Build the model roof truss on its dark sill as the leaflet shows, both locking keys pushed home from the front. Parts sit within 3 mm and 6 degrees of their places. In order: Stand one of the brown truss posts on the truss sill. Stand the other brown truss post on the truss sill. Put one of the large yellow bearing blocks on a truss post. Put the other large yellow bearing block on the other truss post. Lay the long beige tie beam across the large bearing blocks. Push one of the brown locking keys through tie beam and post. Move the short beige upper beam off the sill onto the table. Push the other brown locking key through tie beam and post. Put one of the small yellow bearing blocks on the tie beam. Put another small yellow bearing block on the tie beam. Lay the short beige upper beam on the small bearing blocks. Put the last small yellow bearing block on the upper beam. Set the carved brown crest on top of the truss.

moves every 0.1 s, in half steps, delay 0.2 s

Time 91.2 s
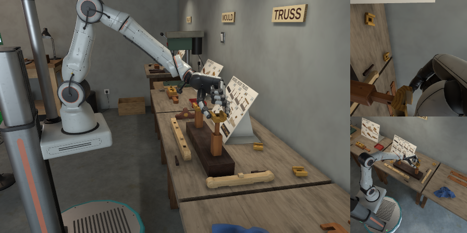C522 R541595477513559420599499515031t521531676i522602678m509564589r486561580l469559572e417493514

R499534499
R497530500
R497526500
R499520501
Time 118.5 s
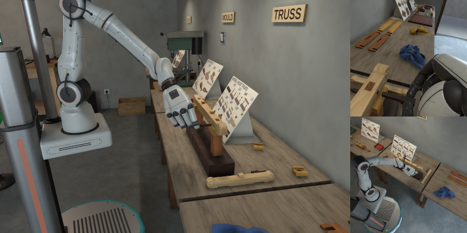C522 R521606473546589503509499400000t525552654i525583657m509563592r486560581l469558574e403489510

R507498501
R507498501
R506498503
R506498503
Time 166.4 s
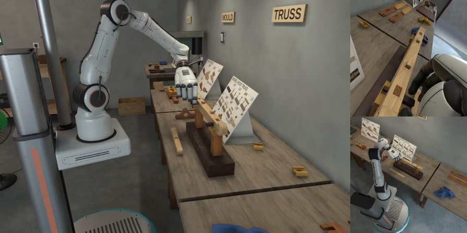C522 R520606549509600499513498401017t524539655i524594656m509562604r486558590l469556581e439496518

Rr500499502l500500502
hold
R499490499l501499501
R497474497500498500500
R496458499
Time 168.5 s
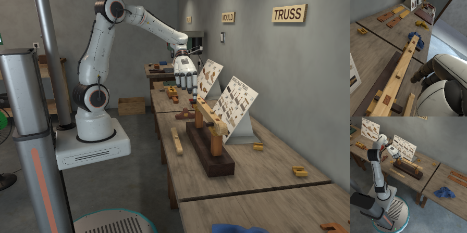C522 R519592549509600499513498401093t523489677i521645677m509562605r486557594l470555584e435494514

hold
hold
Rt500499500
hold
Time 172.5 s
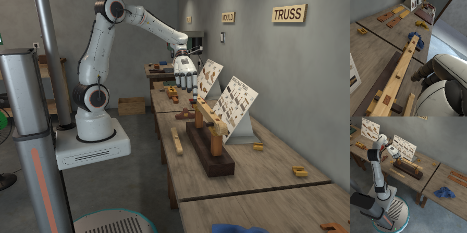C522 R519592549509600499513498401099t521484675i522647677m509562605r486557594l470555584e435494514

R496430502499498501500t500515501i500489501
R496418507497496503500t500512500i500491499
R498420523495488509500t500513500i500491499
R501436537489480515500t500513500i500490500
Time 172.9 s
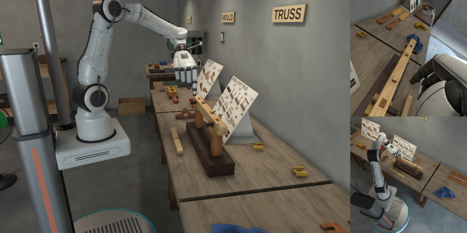C522 R519581549508600499514498401076t522500677i522634679m509562605r486557594l470555584e432493512

R506470549486474517500t500513500i500488500
R509500555485472519500t500511500i500488500
R512520555484472520500t500508500i500489500
R512530555485472519500t500502500i500495500
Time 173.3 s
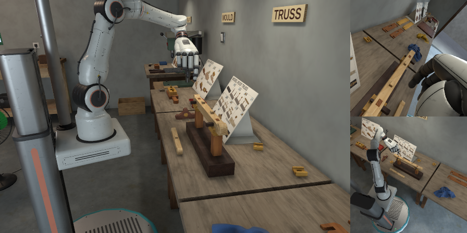C522 R519570557499600492530492405053t521517677i522620678m509562605r486557594l470555584e436496519

R510536553486472517500t500502500i500496500
R509540555486472517500t500502500i500496500m500500499r500500499
R510544553486472517500t500501500i500498500m499500500r500501500
R509546552486472517500t500503500i500496500r500500499
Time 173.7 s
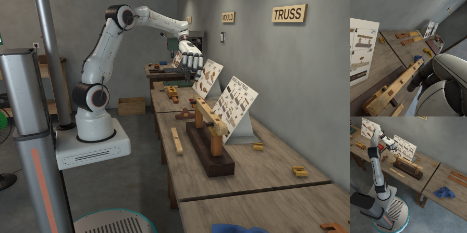C522 R521577569488597478550487414044t521522677i522611678m509562605r486557594l470555584e444505531

R509550552486472517500t499500500i500501500m500500501r499500500
R509552552486474517500t500499500
R509554552488474519500
R507558551488472519500
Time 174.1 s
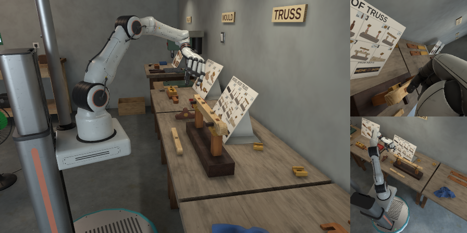C522 R523587580480591464568486428041t521524677i522609678m509562605r486557594l470555584e449516543

R507562551486472517500
R506566549486472517500
R507570548488472519500
R504578545489472517500
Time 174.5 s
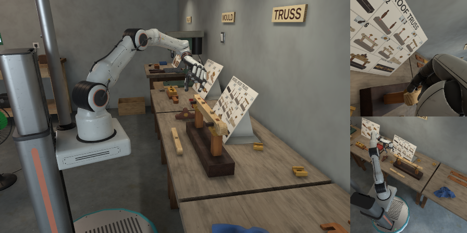C522 R524597589476584451581489442043t521522677i522610678m509562606r485557594l470555584e452527552

R503590538488474516500
R499598527489478515500
R495594506493484510500
R491584486499490504500
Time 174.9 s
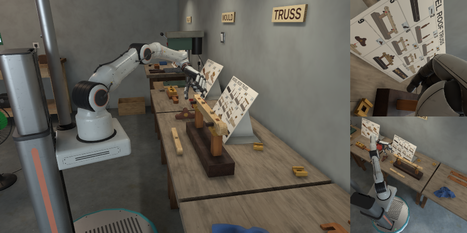C522 R525616599477573436592497462043t521522677i522610678m509562606r485557594l470555584e455550563

R491562478501496501500
R492540479
R495518487
hold
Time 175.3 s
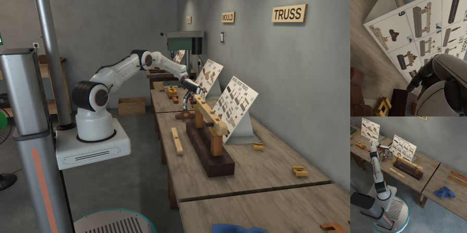C522 R524632597477570432595499468043t521522677i522610678m509562606r485557594l470555584e455550563

hold
hold
R498510490t500503500i500497500
R495522482t500504500m500500499
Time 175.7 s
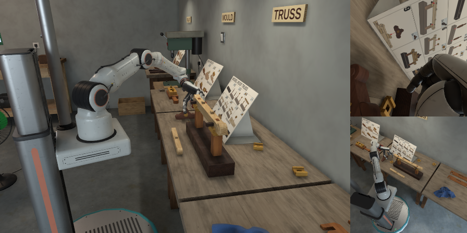C522 R523634596478571433595499468043t521522677i522610678m509562606r485557594l470555584e455549563

R492534473500498500500t500508499i500493499m500500497r500501497l500501498
R492542471503498500500t500502500i500498500m500499500r501500500l500500501
R490542469t500499500i500501500m500500501l500500501
R491538472r500500502
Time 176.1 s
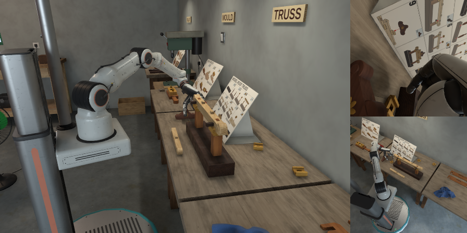C522 R522640592478571433595500469034t522528676i522605678m509562604r485557592l470556583e455547562

R492530479
R495518485
R497506492
R498500496
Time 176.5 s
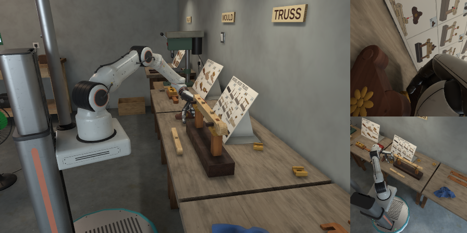C522 R521647588478571433595500468038t522526676i522607678m509562605r486557594l469556585e455546561

hold
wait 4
R500496497
hold
hold
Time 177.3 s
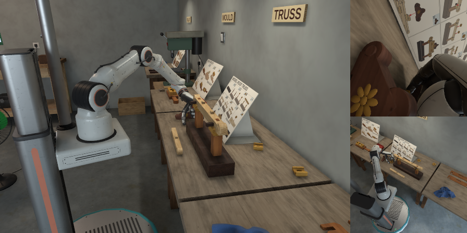C522 R521649587478571434595500468038t521526676i522607678m509562605r486557594l469556585e455545561

hold
Rt500506500i500495500
Rt500511500i500489500
Rt500512500i500489500
Rt500501500i499497500
Rt500503499i500496499m500500499r500500499l501500499
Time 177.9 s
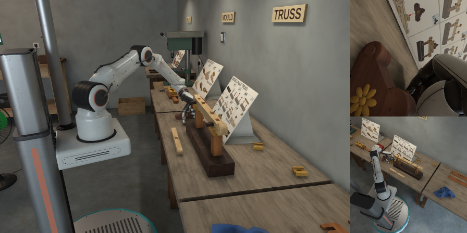C522 R521648587478571434595500468026t521534676i522600678m509562605r486557594l469556585e455545561

Rt501509498i501490498m500500495r500500496l501500496
Rt501515497i502485497
Rm500500495r500500496l501501496
Rt501515497m500500496r500500496l501501496
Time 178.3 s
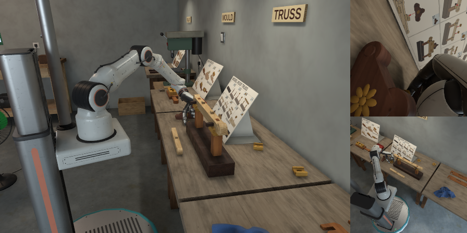C522 R521648587478571433595500468022t522536676i522596678m509562601r486557591l470556582e455545561

Rm500500496r500500496
Rm500500496r500501496l500501497
Rm500500496r500501496l500501497
Rm500500496r500501496l500501497
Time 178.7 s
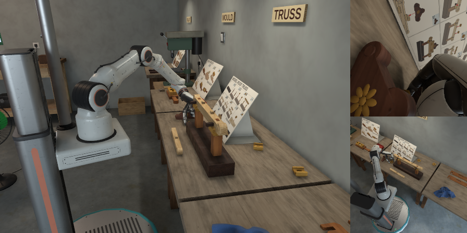C522 R521648587478571433595500468022t522536676i522596678m509562596r486557586l470557577e455545561

R499486499m500500496r500501496l500501497
R499466499
R500440497m500501497r499502498l500501498
R500420497500498500500
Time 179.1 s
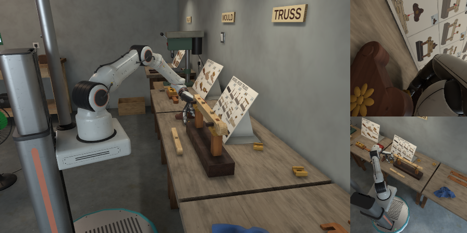C522 R521645587478571434595500468022t522536676i522596678m509562591r486558581l469559573e455543561

R501406496
R501396493499498501500m500501500r500502499
R501392490
R501390490499498501500
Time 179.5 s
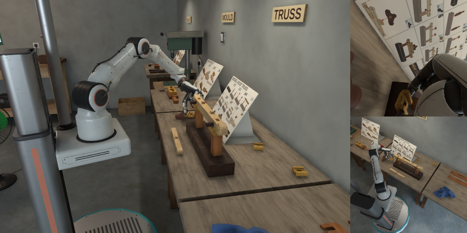C522 R521626586479572434595500470022t522536676i522596678m509563589r486560580l469559572e452532556

R501392487499498501500
R501394484497498500500
R504390481497496500500
R504392479497496500500
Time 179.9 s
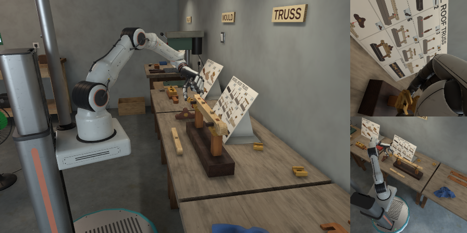C522 R522603584480572433596500472022t522537676i522596678m509564589r486561579l469559572e448521550

R503396473499494501500
R505394469499494501500
R504396463497492500500
R506404459497490500500
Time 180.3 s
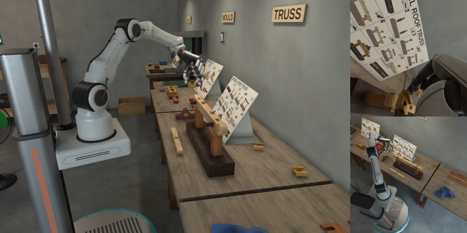C522 R523580579483572432597500476022t522537676i522596678m509564589r486561579l469559572e444512542

R508406450497488500500
R511410439500486500500
R510424427500484500500
R513438413500480500500
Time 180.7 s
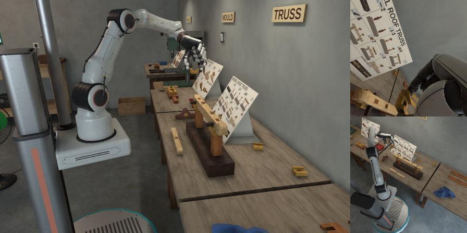C522 R525560569489571431599500485022t522537676i522596678m509564589r486561579l469559572e439502530

R514466406499476499500
R515498399499476499500
R512532408500478500500
R511558418501480499500
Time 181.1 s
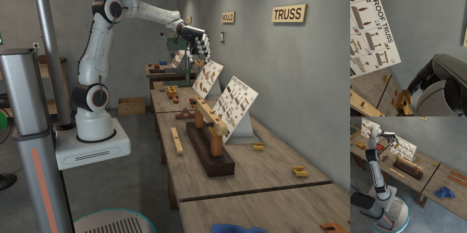C522 R529552552500571429600500499022t522537676i522596678m509564589r486561579l469559572e431494516

R508578433503484497500
R503592450503488497500
R500596467500492497500
R499594480500496497500
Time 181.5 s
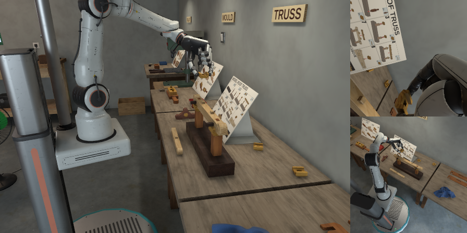C522 R532566536509571430599500513022t522537676i522596678m509564589r486561579l469559572e423489503

R500576492
R498554496
R499534499
hold
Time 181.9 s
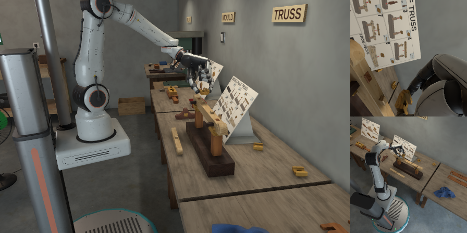C522 R532585532512570430599498515022t522537676i522596678m509564589r486561579l469559572e425490504

hold
hold
hold
R499504499503500500500
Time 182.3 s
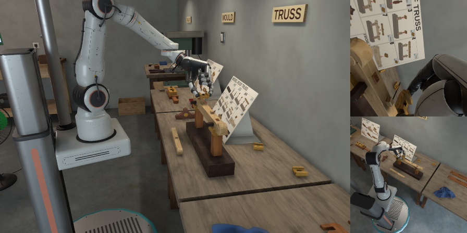C522 R532587532512571430599498515022t522537676i522596678m509564589r486561579l469559572e426490505

R497510497
R497512497503500500500
R499512499
R499510499
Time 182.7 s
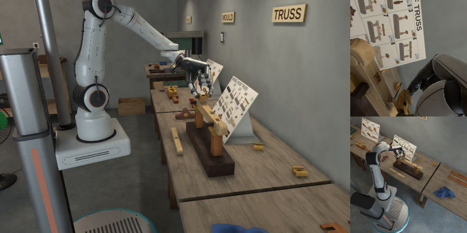C522 R532589532512572431599498515022t522537676i522596678m509564589r486561579l469559572e426490505

R499508499501500499500
R499506499t502514497
R500504497
R500504497
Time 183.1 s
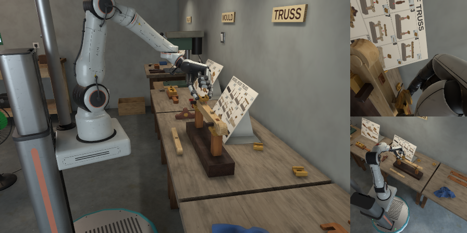C522 R532591532512572432599497515022t522537676i522596678m509564589r486561579l469559572e426490506

R499506499
R499508499
R499510499
R500510497
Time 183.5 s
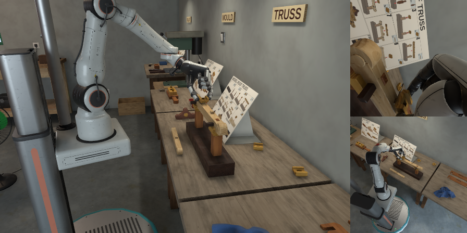C522 R532593532512572432599497515023t522536676i522596678m509564589r486561579l469559572e427490506

R499508499
R499504499
hold
hold
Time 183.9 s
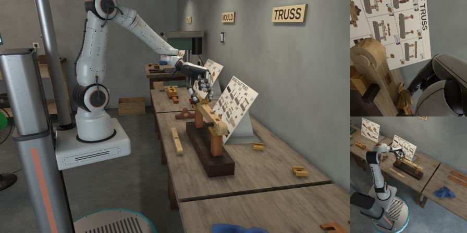C522 R532594532512572432599497515022t521537676i522596678m509564589r486561579l469559572e428491507

Rt503510498i501490498
Rt501504499i500496499
Rt500499500i500501500
Rt500499500i500501500
Rt500498500i500501500
Rt500498500i500502500
Rt500494500i500505500m500499502r500499502l500499502
Rt500489500i500511500m500499508
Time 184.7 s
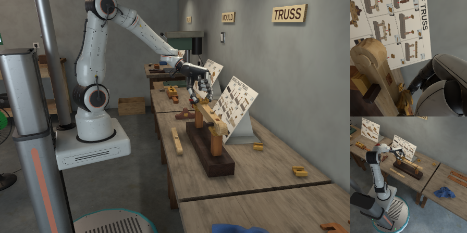C522 R532595532512572432599497515026t521534676i522599678m509564589r486561579l469559572e428491507

Rm500497510r500497508l501497507
Rt501494500m500499510r500498506l501498505
Rm500500507l502497505
Rm500501505r500500503l501498504
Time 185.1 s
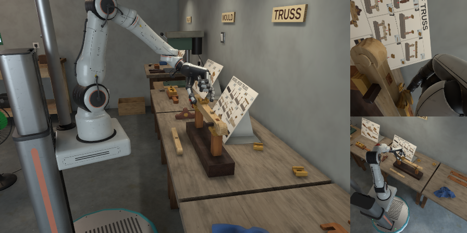C522 R532595532512572432599497515041t521524676i521610678m509561600r486558587l469556578e428491507

hold
Rr500500503l500500502
Rr500500503l500501502
Rm500500501r500500503
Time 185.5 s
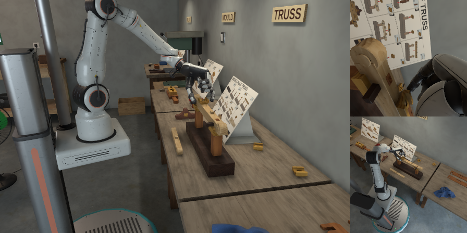C522 R532595532512572432599497515042t522523676i521610678m509562605r486558590l470554582e428491507

R499494499l500501502
R499478504500498500500r500499502
R503458508501494499500
R520442491501486499500
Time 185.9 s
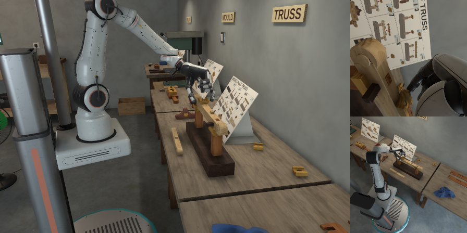C522 R532593533513572432599497516042t522523676i521610678m509562606r486558593l469555584e427490506

R539436468501476496500
R552446444503468494500
R560456430501464493500
R565470421500464494500
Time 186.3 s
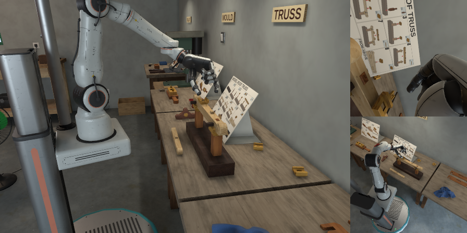C522 R540581528525572436595495532042t522523676i521610678m509562606r486557594l469556585e420488498

R567482423498466496500
R568492421498468496500
R569500420498468496500
R568508418499468499500
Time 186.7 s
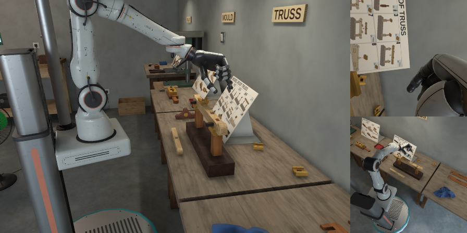C522 R556576512542570443584494554042t522523676i521610678m509562606r486557594l469556585e415488492

R567514420499468499500
R571520418499468499500
R569526417497466500500
R569530417497464500500
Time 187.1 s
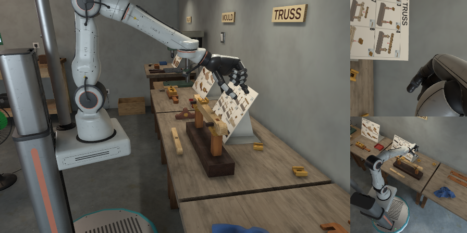C522 R572580496555569453569494573042t522523676i521610678m509562606r486557594l469556585e424488492

R567538420499464499500
R565552424499466499500
R561560429498466496500
R557572430497466494500
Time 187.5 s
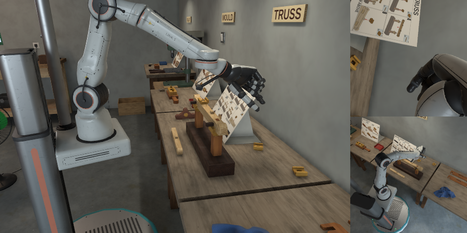C522 R587588481565569467547497588042t522523676i521610678m509562606r486557594l469556585e442493485

R552578436498468493500
R548586443498470490500
R544588450497474489500
R538594459497480489500
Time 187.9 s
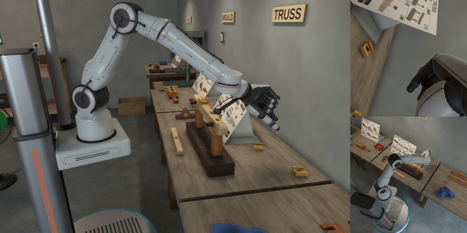C522 R599605468574565483524497597042t522523676i521610678m509562606r486557594l469556585e463507473

R531596466497484489500
R525594474497488489500
R519584482497492492500
R514564491497498494500
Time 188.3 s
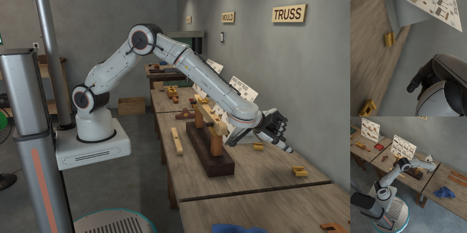C522 R608625461580559492511498599042t522523676i521610678m509562606r486557594l469556585e477524464

R510542498497500497500
R504520501
R500504500499500499500
hold
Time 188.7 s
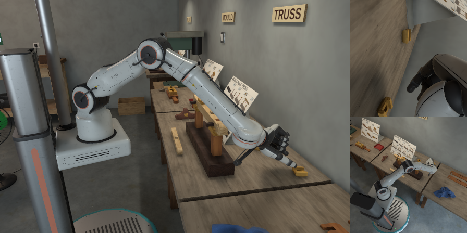C522 R611636459582557493509500600042t522523676i521610678m509562606r486557594l469556585e482532462

hold
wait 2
R496498504
hold
hold
